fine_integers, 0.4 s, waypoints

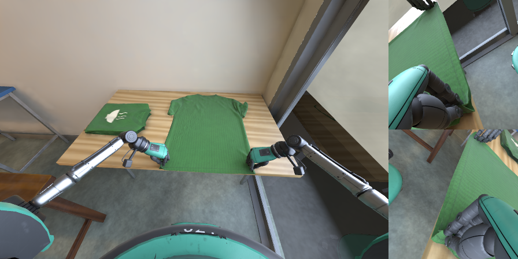R 400 -267 817, 0 0 -100, 8 100 0, 0, tips 14 43 124, 22 52 126, 3 49 126, -12 47 122, -28 49 109. L 401 181 817, 0 1 -100, -10 100 1, 0, tips 15 -41 125, 22 -52 126, 5 -50 126, -13 -47 122, -28 -49 109. Base. Head 3 46. Camera 94 4 1411, 67 4 -74, 5 -100 0
39952,-26655,81717,-1192,-31391,48,0,1441,4287,12390,2171,5207,12613,277,4859,12583,-1229,4678,12151,-2771,4909,10945,40067,18108,81653,-1545,31333,120,0,1549,-4122,12485,2177,-5169,12610,503,-4976,12565,-1251,-4724,12199,-2770,-4914,10933,0,0,0,507,7982

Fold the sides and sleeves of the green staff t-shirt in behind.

39947,-26444,81694,-1197,-31387,56,0,2121,8302,9858,1836,2634,11295,562,3502,11836,-1221,4642,12134,-2767,4974,10938,39948,17850,81516,-1538,31356,144,0,2115,-8434,9835,1812,-2506,11207,495,-3671,11790,-1246,-4779,12188,-2764,-4909,10933,-13,1,0,501,7982
